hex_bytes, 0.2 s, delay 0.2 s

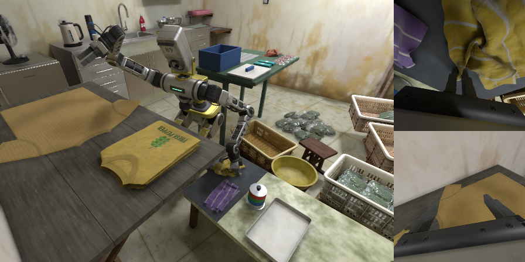R -544 253 978, -75 46 -48, -54 -1 84, 110. L 255 984 942, 28 96 -8, 28 0 96, 12. Base. Camera 1003, -1 56 83, 100 2 0

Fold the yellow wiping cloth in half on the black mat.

8008008008008008000007FB8098017F67F9803FFF800800800
